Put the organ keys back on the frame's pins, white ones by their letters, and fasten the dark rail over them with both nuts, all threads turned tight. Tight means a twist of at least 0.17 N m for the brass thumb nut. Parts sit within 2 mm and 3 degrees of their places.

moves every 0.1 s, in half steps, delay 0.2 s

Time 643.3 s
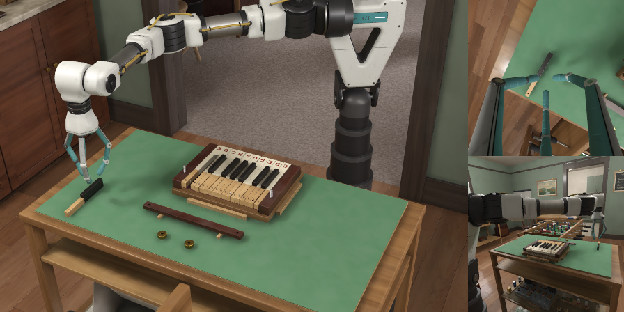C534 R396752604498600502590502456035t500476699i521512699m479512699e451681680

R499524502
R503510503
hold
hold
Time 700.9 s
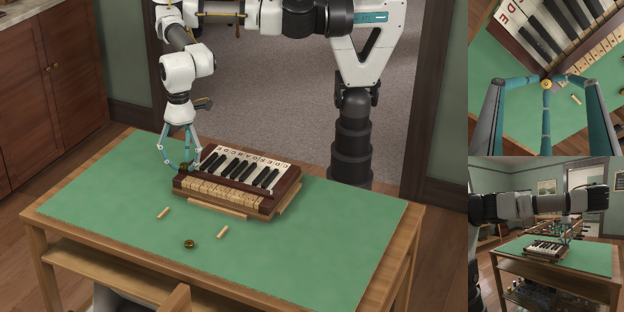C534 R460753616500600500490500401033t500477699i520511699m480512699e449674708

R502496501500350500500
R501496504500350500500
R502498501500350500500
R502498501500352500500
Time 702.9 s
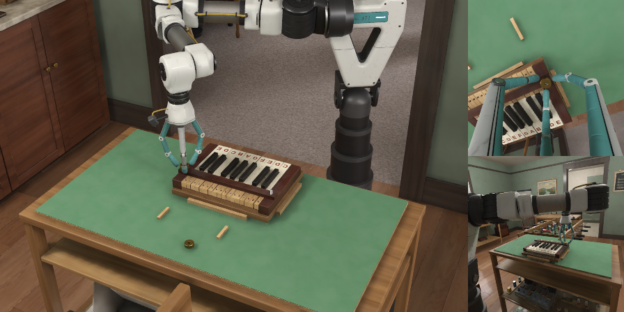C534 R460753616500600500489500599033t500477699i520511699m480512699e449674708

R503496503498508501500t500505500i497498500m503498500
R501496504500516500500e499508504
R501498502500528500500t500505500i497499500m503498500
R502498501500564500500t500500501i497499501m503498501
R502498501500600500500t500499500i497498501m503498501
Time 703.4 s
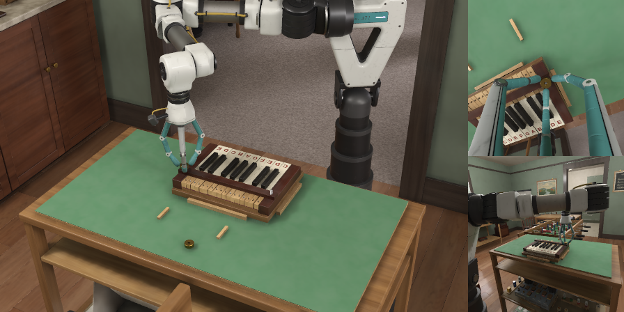C534 R460753616500600500492500600027t500481699i517510699m483510699e449674708

R503496503500628500500t500502499i501500500m501500500
R502496501500640500500t500507498i495497498m505497498
R502496501500646500500t500511497i490495496m510494496
R501498502500648500500t500512496i487493495m513491494e499506498
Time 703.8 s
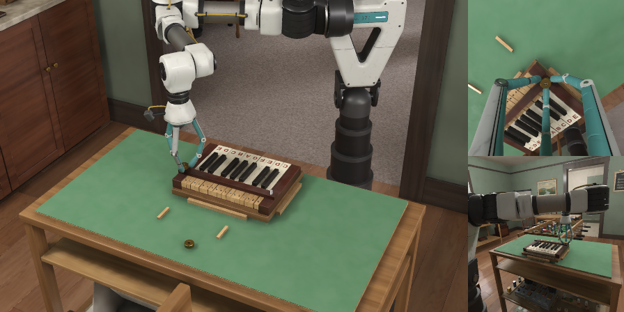C534 R460753616500600500535500594023t500482700i516509700m485509700e449675708

R501498504500650500500t500508498i492495497m508493496
R501496504500650500500t500507498
R501496504500650500500t500508498m508492497
R503496503500648500500t500509497i491494497m510491496
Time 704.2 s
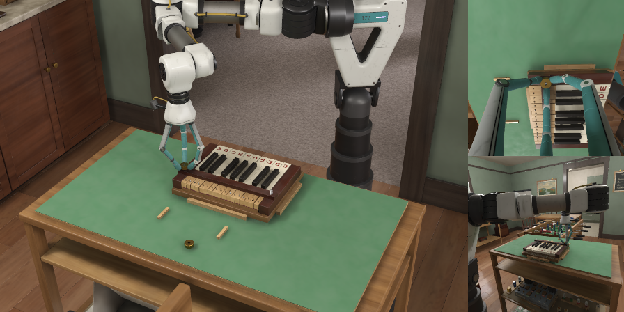C534 R460753616500600500591500542019t500484699i514508698m487510699e449675708

R503496503500648500500t500508498i492495498m508492497
R503496503500650500500t500509497i491494497m510491496
R502496501500650500500t500510497i490493496m511490495e499506498
R502496501500650500500t500509498i491494497m510491496
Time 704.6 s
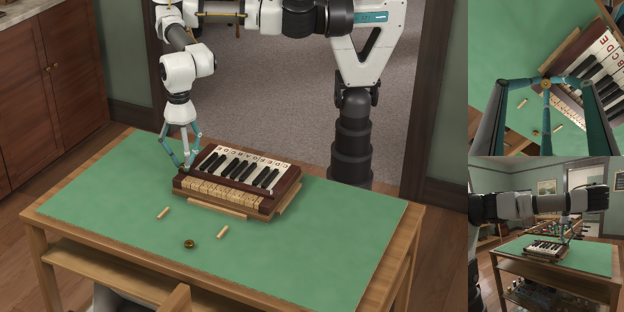C534 R460753616500600500594500465019t500484699i513508699m486509699e449674708

R502496501500648500500t500510497i490493496m511490495
R501496504500648500500t500509497i491494496m510491496
R501496504500650500500t500507498i493495497m508492497
R503496503500650500500t500508498
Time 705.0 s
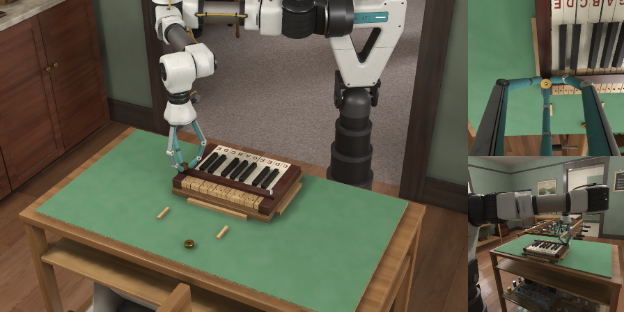C534 R460753616500600500540500408019t500484699i513508699m487509699e449675708

R503496503500650500500t500509497i491493496m510491496
R503496503500650500500t500510497i489492496m511490496e499502504
R502496501498650501500i488492496m512490495
R502496501498650501500t500508497i490494496m509491496
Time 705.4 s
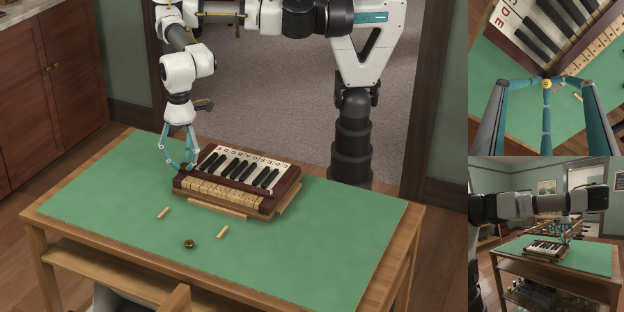C534 R459753616500600500463500407019t500485699i514509699m486509699e449674708

R502496501500648500500t500507498i491495497m507492497
R502496501500648500500i492495497
R502496501500648500500e499504504
R503496503500650500500i492496497
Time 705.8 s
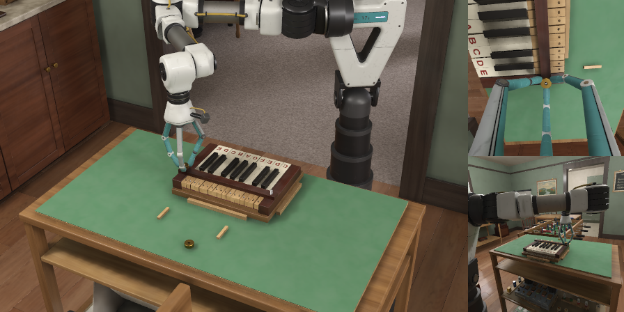C534 R459753616500600500408500462019t500484699i514508699m487509699e449674708

R502496501498650501500
R502496501500642500500t500509497i487497496
R500496500500606500500t500510497i484498496m508493497
Rt500507498i488502497m506492497
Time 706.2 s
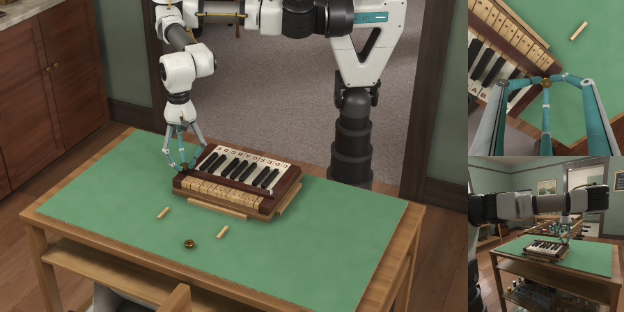C534 R460753616500600500408500539019t500484699i516506699m487508699e449674708

R501496504500528500500t500507498i487504497m507488496
R503496503500498500500t500509497i485504496m508486495
Ri484505496
Rm507486495
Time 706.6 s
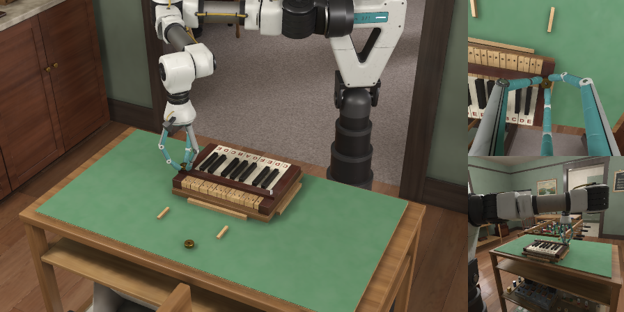C534 R460753616501600500434500575019t500485699i516503698m488511699e449674708

Rm506486496
hold
Rt500507498i487503497m507490497
R501496504500496500500t500503499i495502499m502495499
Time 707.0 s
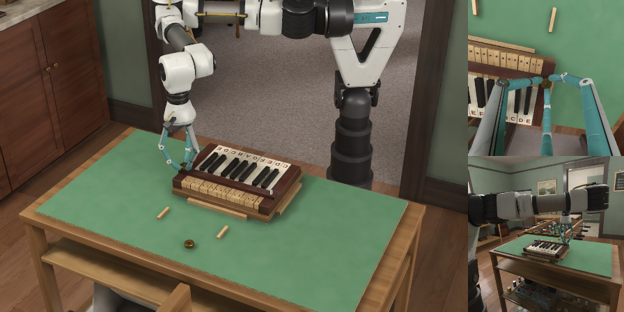C534 R460753616501600500431500573018t500485698i515504698m487511699e449674708

R501496504500494500500t500499500i501500500m499500500
R501496504500486500500t500499500i501501500m499500500
R503496503500476500500t500499500i501502500m498501500
R502498501498448501500t500498500i501502500m498501500
R502498501498418501500t500496500i503503500m496502500
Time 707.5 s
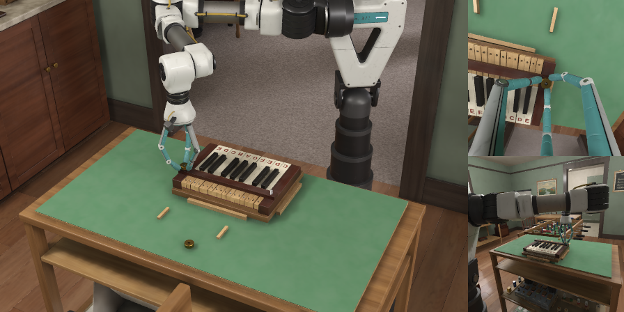C534 R460753616501600500429500571022t500483699i517504699m486511699e449674708

R501498502498392501500t500495500i503504500m496501500
R501496504500380500500i502504500m496500500
R501496504500374500500i500503500
R503496503500372500500t500499500i500502500m499499500e499506498
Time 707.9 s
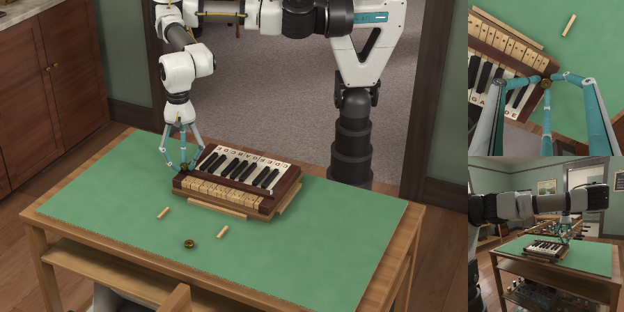C534 R460753616500600500409501541030t500479699i520508699m483513699e449674708

R503496503500372500500t500499501i500502501m499499500
R502498501498374501500
R502498501500402500500
R502498501500440500500
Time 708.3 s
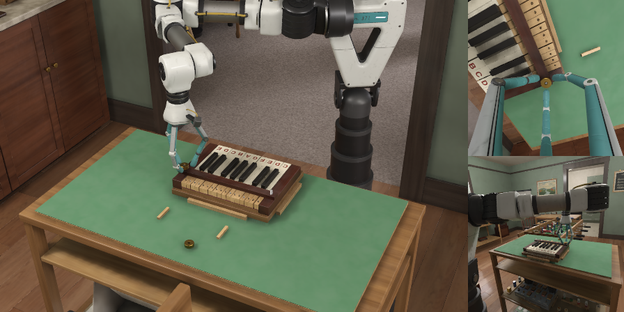C534 R459753616501600500403501475033t500477699i520511699m480512699e449674708

hold
hold
hold
hold
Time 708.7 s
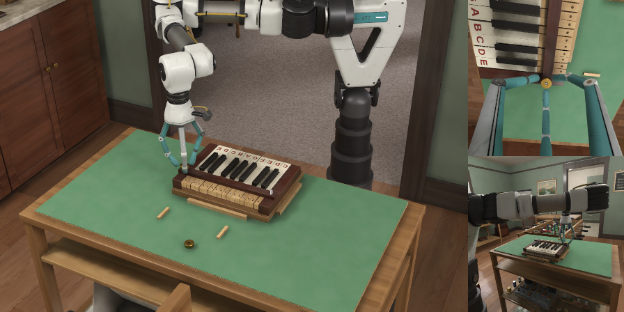C534 R460753616500600500422501438034t500477700i520512700m480512699e449674708

Rt500503500i498499500m501499500
R501496502500502500500t500508500i493496500m506497500
R501496502500504500500t500506500i495497500m509495500
R502496501498506501500t500506500i495497500m504498500
R503498503498510501500t500502500i498499500
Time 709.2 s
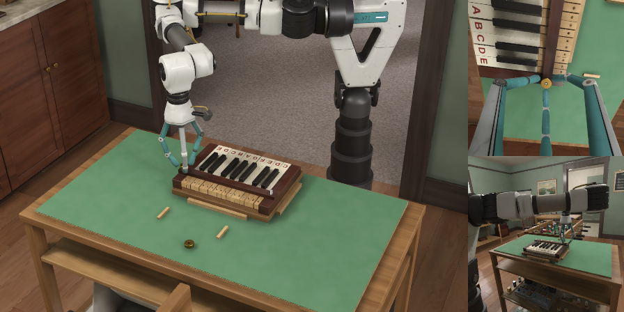C534 R459753616501600500422501437028t500480700i518510700m482510699e449674708

R503498503500516500500t500507497i492495497m506496497
R502498501500526500500t500511496i487492495m513492495
R502498501500534500500t500512495i484491493m515491494
R502496501500540500500t500511496
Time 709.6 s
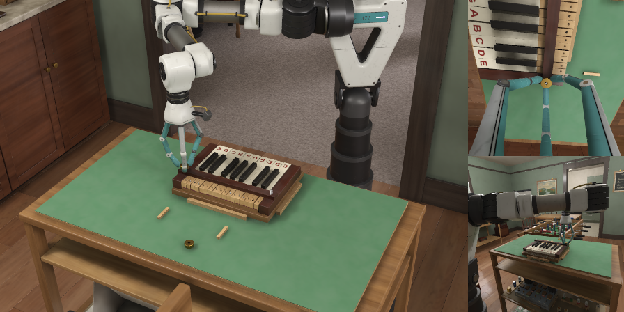C534 R459753616500600500419500441021t500484700i515509700m485509699e449674708

R502496501500544500500t500512496i483492494
R502496501500546500500t500514496i480491493m515489494
R502496501500546500500t500515495i477491491m516487493
R502496499500546500500t500516495i475492491m516486493
